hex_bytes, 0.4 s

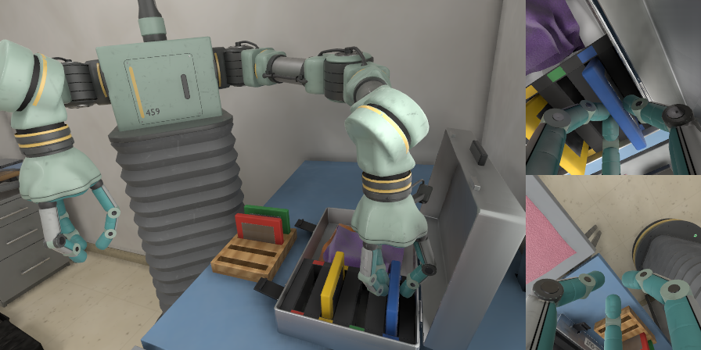R -292 227 383, 0 100 1, 0 -1 100, 22, tips 0 -19 146, 16 10 147, -17 9 147. L 152 328 356, 5 100 -3, 90 -6 -43, 13, tips 0 20 148, 8 -9 144, -8 -9 144. Base. Camera 1204, -4 35 93, 99 11 0

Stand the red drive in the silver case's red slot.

800800800800800800D7C800800800800800800800800800800800800800800800C948008257F187F7E381F7877E281B800800800
